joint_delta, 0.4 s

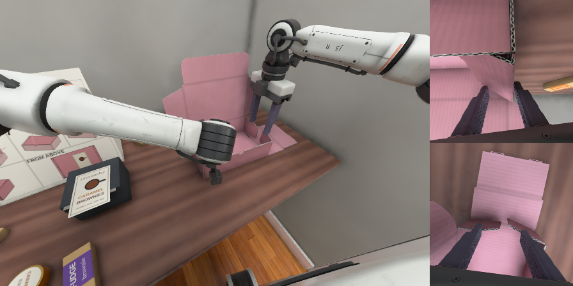R joints 110 43 -102 82 -77 93 -65, 528 -270 83, 2 0 -100, -97 -23 -2, 70. L joints 107 1 -106 105 -127 90 -57, 523 -37 71, 79 8 -61, -19 97 -12, 46. Torso joints 213. Base. Head -13 43. Camera 150 -18 387, 71 -16 -68, -22 -97 0

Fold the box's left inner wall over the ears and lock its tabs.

R494497497494499497497501 L496445466452513524457491 B500500500
